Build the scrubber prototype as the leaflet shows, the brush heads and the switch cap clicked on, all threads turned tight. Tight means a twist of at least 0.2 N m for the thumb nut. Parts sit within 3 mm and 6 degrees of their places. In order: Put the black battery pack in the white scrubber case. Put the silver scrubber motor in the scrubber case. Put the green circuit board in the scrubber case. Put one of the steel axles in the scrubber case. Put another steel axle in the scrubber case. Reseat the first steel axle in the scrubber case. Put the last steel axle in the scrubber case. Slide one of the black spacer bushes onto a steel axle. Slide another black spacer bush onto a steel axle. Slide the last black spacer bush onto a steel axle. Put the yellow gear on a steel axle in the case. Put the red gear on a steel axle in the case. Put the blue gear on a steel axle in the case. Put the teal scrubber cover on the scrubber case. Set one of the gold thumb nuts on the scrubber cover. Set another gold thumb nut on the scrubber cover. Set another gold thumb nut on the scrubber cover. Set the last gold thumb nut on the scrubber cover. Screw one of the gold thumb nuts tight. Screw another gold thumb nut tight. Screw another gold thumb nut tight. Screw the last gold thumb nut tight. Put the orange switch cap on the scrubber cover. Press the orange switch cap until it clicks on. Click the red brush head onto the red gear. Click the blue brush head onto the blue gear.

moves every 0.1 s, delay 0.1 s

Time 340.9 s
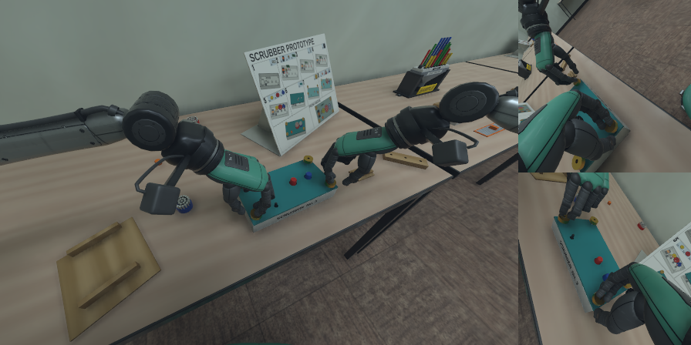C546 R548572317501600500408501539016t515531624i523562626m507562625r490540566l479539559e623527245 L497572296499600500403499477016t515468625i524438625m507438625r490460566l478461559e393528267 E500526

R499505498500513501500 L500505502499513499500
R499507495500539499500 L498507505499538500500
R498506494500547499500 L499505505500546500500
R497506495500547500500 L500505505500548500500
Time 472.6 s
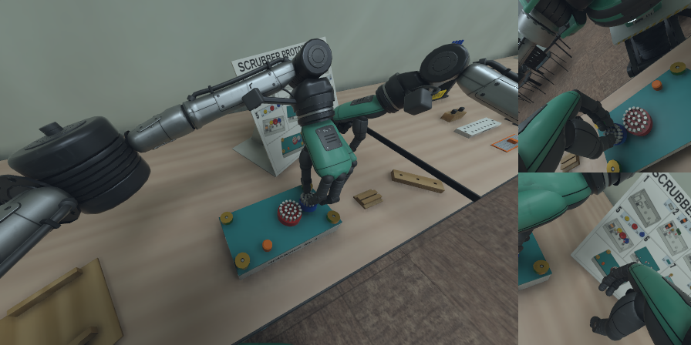C546 R550566338500600500417500556043t515518625i524575626m506575625r490540566l478539559e616538258 L528567302500600500459500591010t515466624i523440626m506440625r490460566l479461560e449535289 E500526

L499513501
L499517502
L499518502t499500500i501499500
L499517502
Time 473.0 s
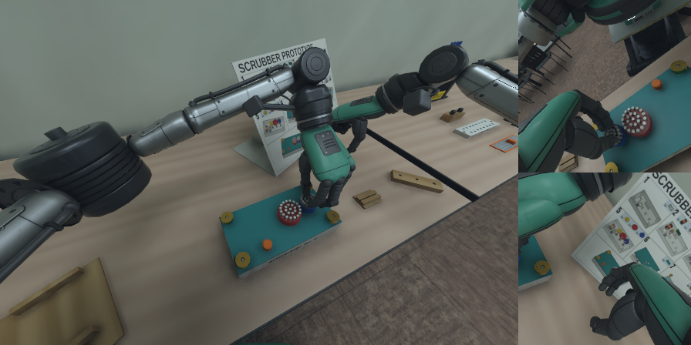C546 R550566338500600500417500556043t515518625i524575626m506575625r490540566l478539559e616538258 L528569302501600500460500591010t516467625i523441625m506441624r490460566l479461560e449537289 E500526

hold
Lm500498502
hold
L499511502
L499506502
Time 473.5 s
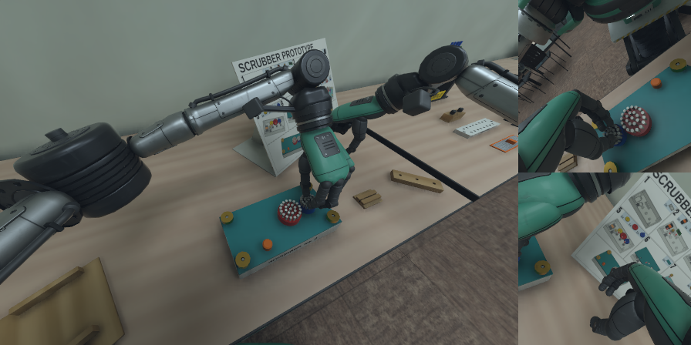C546 R550566338500600500417500556043t515518625i524575626m506575625r490540566l478539559e616538258 L528570302501600501460499591010t515466624i524441625m506441624r490460566l479461560e449537289 E500526

L500499502
L500493502m500498502
L500488500t499500500m500498502
L500487499t500499500i499500500m500501500
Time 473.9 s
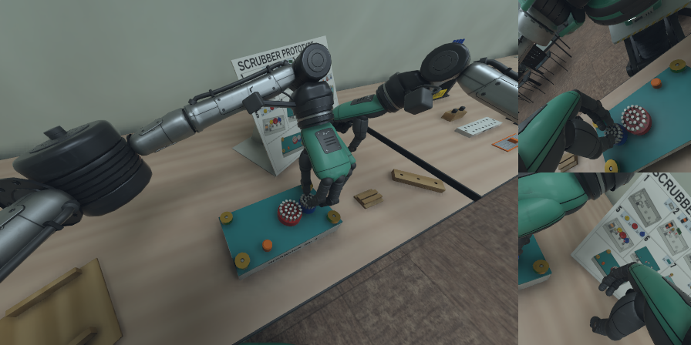C547 R550566338500600500417500556043t515518625i524575626m506575625r490540566l478539559e616538257 L528568302500600500459500591012t515466624i524440625m506439626r490460566l479461560e450536288 E500526

L500492499t501500500m500501499
hold
hold
hold
